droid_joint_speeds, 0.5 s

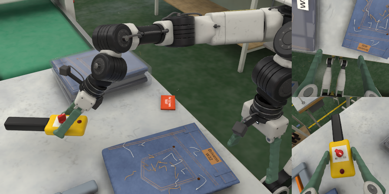R joints 123 24 -66 48 -74 -44 130, 894 -392 93, 55 -28 -79, -51 -86 -5, 75. L joints 161 3 -107 100 -69 32 -172, 513 9 122, 0 0 -100, 0 -100 0, 124. Torso joints 300. Camera 1006 360 726, -38 -71 -60, -88 47 0

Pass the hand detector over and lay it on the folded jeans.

[-0.01, 0.31, 0.06, 0.61, -0.08, 0.37, -0.31, 0.48, 0.00, 0.00, 0.00, 0.00, 0.00, 0.00, 0.00, 0.00, 0.000]
